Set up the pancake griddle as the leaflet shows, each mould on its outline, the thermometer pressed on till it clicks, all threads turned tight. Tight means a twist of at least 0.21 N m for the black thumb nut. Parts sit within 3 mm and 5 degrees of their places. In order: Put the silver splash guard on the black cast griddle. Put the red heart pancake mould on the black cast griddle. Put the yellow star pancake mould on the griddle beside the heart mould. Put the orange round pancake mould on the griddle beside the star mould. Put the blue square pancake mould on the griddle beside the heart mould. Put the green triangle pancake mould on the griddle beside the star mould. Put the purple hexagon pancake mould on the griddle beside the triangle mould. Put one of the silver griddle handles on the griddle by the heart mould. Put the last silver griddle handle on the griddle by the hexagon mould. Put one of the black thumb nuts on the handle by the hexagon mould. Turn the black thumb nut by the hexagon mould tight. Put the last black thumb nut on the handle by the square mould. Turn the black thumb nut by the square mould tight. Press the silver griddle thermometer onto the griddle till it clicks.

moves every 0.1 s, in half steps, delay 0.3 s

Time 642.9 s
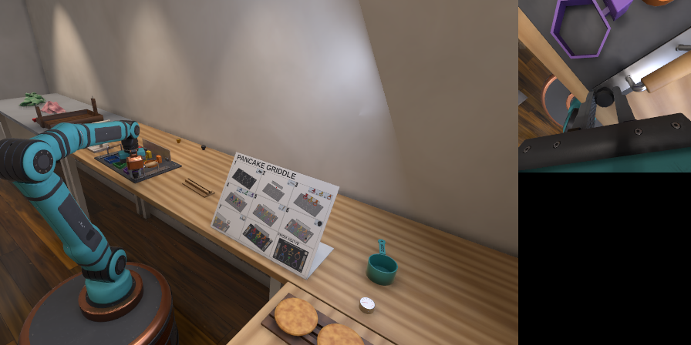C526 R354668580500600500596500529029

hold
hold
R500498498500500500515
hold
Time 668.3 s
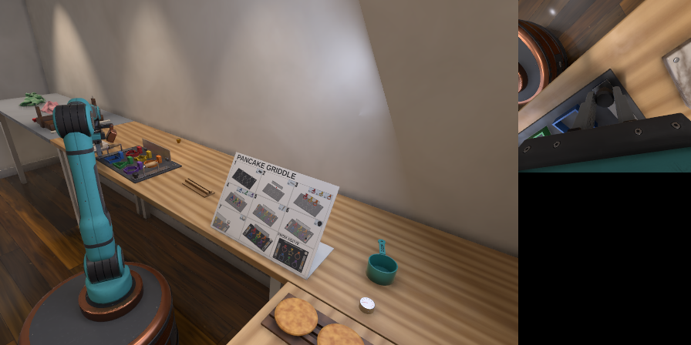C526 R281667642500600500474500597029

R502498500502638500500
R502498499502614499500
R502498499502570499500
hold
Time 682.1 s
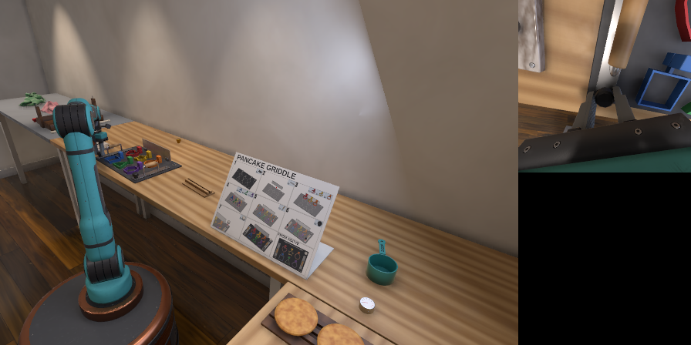C526 R282668642500600500590500457029

R499498497502642501500
R499498497502642501500
R498498498502642502500
R500498498502642502500
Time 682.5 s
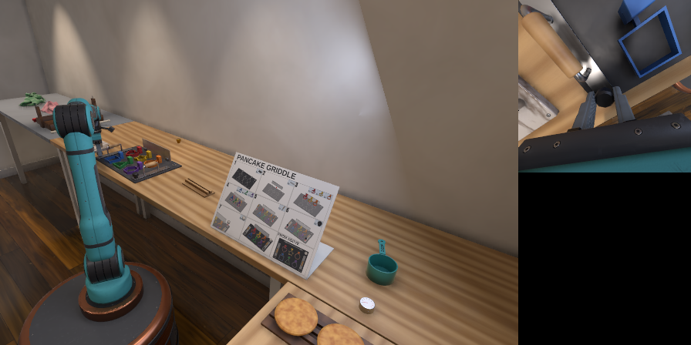C526 R282668642500600500528500404029

R500498500500642502500
R500498500501642502500
R500498500501642502500
R500498500502642501500
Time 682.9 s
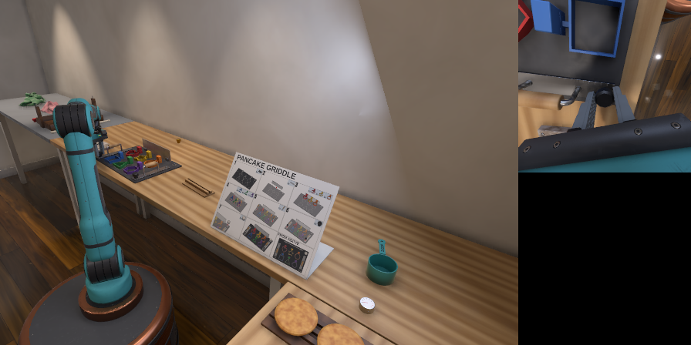C526 R282668642500600500448500415029

R500498500502642501500
R500498500502642501500
R500498500502642500500
R500498500502642502500
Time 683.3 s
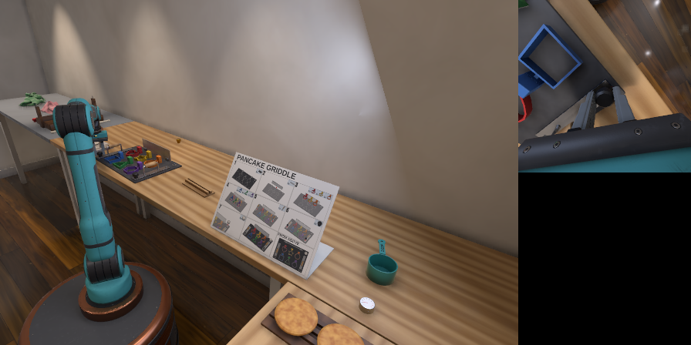C526 R282668642500600500402500482029

R500498500503642501500
R500498500503642501500
R500498500501642501500
R500498500502642501500
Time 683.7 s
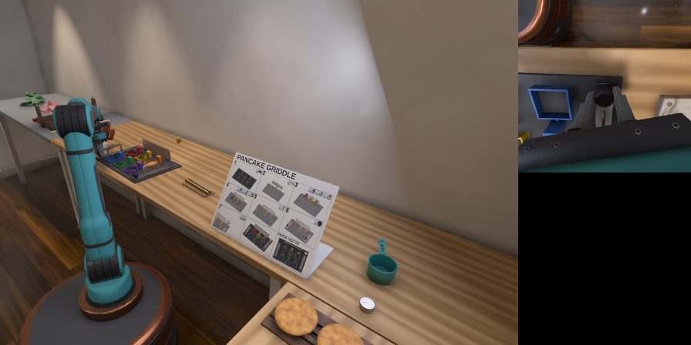C526 R281668642500600500420500561029

R502498501502642501500
R502498500502642500500
R502498500502642500500
R502498500502642500500
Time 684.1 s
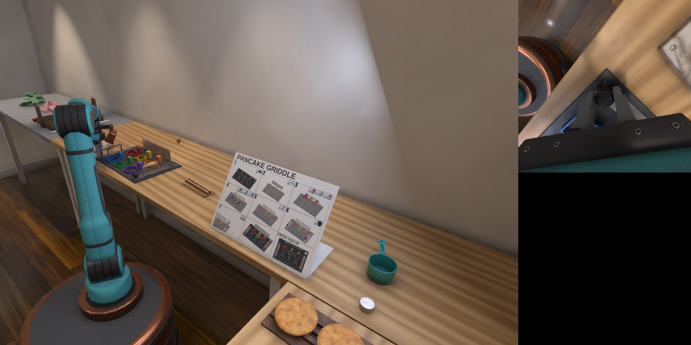C526 R281668642500600500492500600029

R502498499500616500500
R502498499500572500500
hold
hold
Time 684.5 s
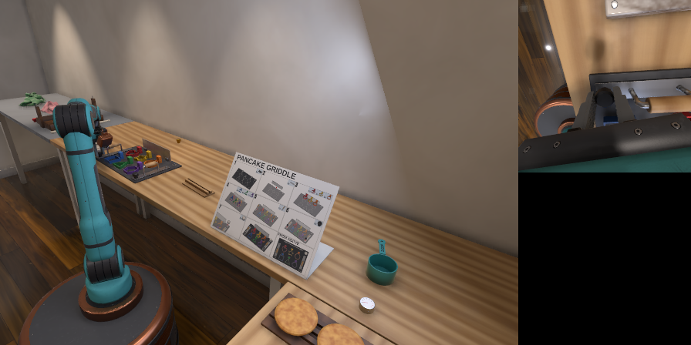C526 R281668642500600500568500573029

hold
hold
R501498498500500500515
hold
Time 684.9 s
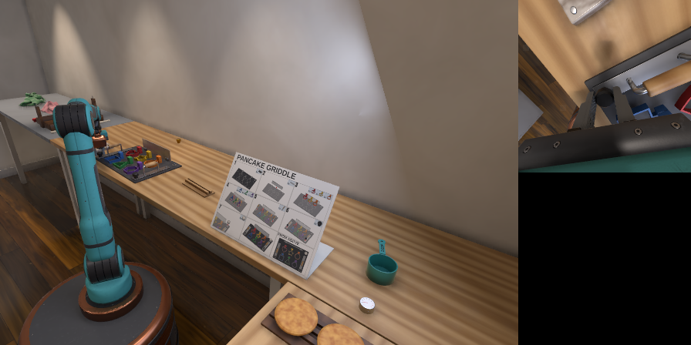C526 R281668642500600500582500557029

hold
hold
R501496496503474499500
R499496497503430499500
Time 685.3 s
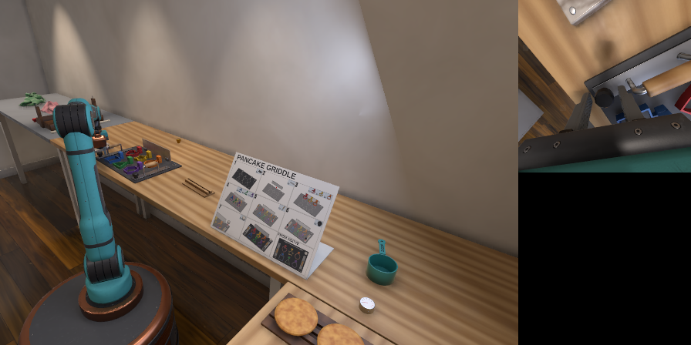C526 R282668643500600500582500557044

R500496497501388498500
R500496497500366500500
R500498497500360500500
R501498497500358500500
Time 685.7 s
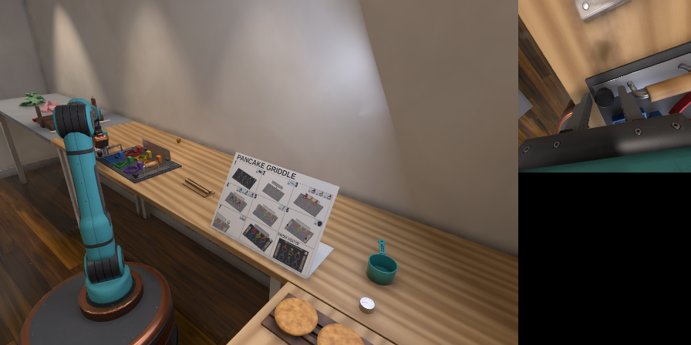C526 R281668642500600501561499580044

R501498498502358500500
R500498498502358498500
R500496498502358498500
R501496498501358498500
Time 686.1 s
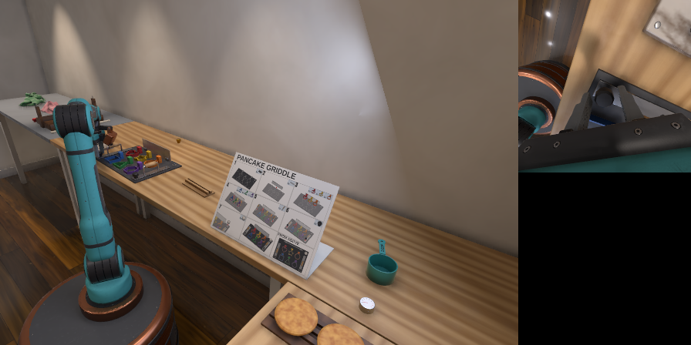C526 R281668643500600500482500598044

R501496498500358500500
R500498497500360500500
R501498497500360500500
R501498496500358500500
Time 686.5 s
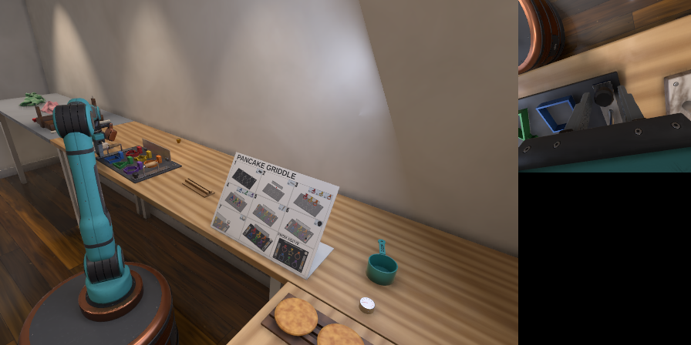C526 R282668643500600500415500552044

R501496496500358500500
R500496498500358500500
R501496498500358500500
R501498498500358500500
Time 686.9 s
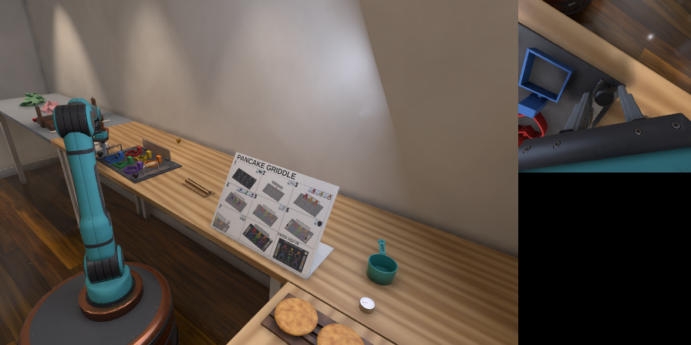C526 R282668642500600500404500472044

R500498497500358500500
R500498497500360500500
R501496497500360500500
R501496498500358500500
